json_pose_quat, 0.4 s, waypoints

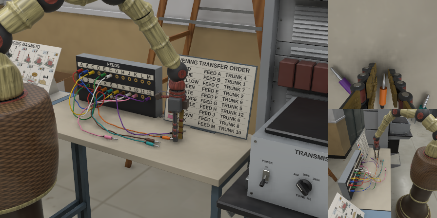R 657 -245 24, -1 1 -100, -91 -41 0, 21. Base. Camera -638 -1324 803, 70 62 -36, 66 -75 -1
{"arm": {"position": [0.657, -0.245, 0.024], "rotation": [0.001, -0.839, 0.544, 0.004], "gripper": 0.021}, "base": [0.000, 0.000, 0.000]}

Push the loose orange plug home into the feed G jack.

{"arm": {"position": [0.650, -0.229, 0.105], "rotation": [-0.004, -0.838, 0.545, -0.005], "gripper": 0.022}}
